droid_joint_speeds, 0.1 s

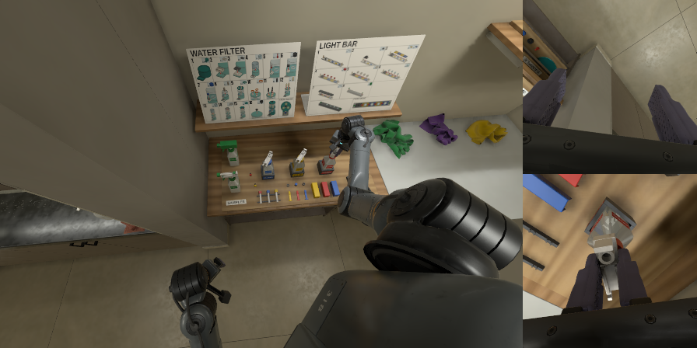R joints 6 17 68 71 -31 -89 48, 247 -684 1057, 0 0 -100, 100 6 0, 21. L joints -10 7 -30 120 2 -107 29, 310 91 1148, 0 0 -100, 0 100 0, 94. Torso joints 774. Base. Head -50 65. Camera 199 -47 1886, 28 -33 -90, -77 -64 0

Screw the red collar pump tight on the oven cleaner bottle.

[0.00, 0.00, -0.02, 0.00, 0.05, 0.00, 0.05, 0.84, 0.00, 0.00, 0.00, 0.00, 0.00, 0.00, 0.00, 0.00, 0.000, 0.000, 0.000, 0.00, 0.00, 0.00]
